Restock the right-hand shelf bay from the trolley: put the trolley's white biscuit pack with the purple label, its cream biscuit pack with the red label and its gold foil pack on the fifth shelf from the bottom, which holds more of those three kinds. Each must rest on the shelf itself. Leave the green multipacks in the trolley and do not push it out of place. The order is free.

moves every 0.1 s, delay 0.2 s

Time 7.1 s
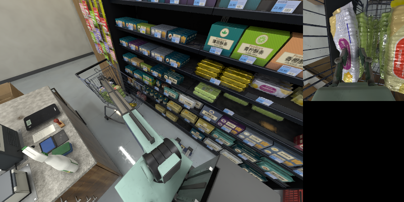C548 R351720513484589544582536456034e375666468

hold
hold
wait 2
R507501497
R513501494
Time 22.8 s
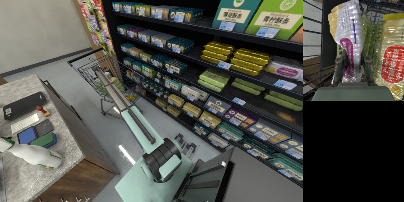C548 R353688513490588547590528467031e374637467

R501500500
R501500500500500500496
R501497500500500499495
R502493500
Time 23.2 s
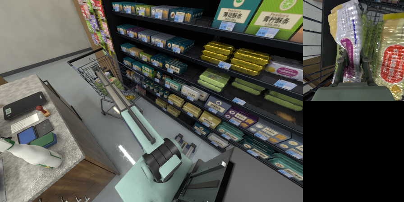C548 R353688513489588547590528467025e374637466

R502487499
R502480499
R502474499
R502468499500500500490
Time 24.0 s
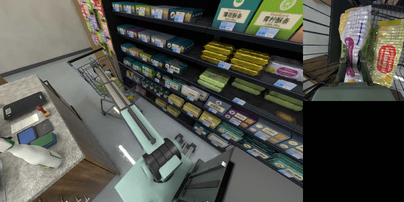C548 R354676513490588547590528467015e375624466

hold
R500497500500500500497
hold
hold
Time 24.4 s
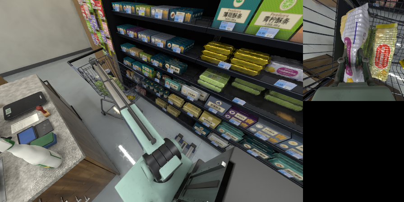C548 R354670513490588547590528467023e375621466

hold
hold
hold
hold
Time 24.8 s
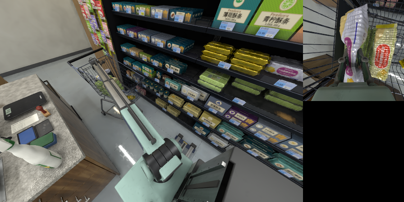C548 R355670513490588547590528467020e375621466

hold
hold
hold
hold
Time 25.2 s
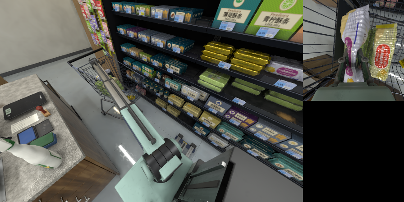C548 R354670513490588547590528467020e375621466

hold
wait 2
R500498500
R500494500
R500488500e500488499
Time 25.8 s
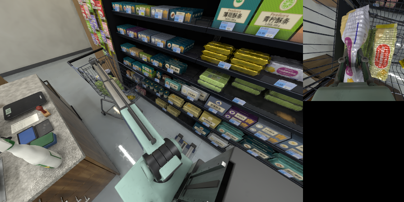C548 R354670513490588547590528467020e375621466

R500481499e500481499
R500474499e500474499
R500470499e500470499
R500465500e500465500
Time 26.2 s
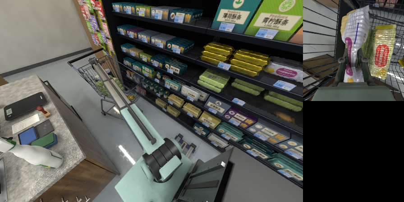C548 R354669513490588547590528467020e375619466

R500464500e500465500
R500467500e500468501
R500470500e500470499
R500472500e501472500
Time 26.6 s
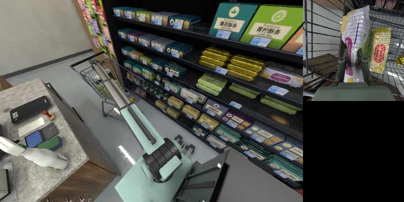C548 R354668513490588547590528467020e375619466

R500471500e500471499
R501472499e501472500
R501472499e501472499
R501471499e501471500
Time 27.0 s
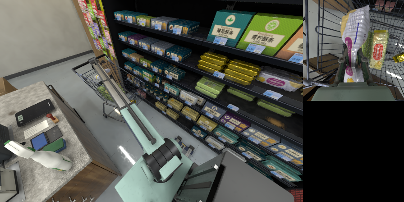C548 R354668513490588547590528467020e375617466

R500470500e500470500
R500469500e499469500
R500470500e500470500
R500469500e500469499
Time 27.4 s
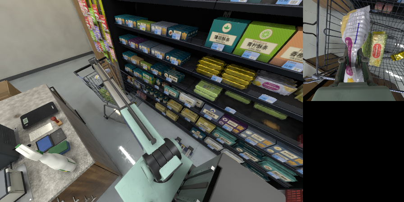C548 R355668512490588547590528467020e375618466

R500470500e501470499
R500474500e500474500
R500480500e500480500
R500487500e500487500
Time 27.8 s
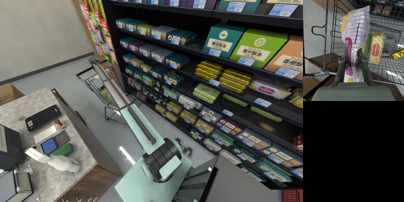C548 R355668513490588547590528467020e375618466

hold
hold
hold
hold
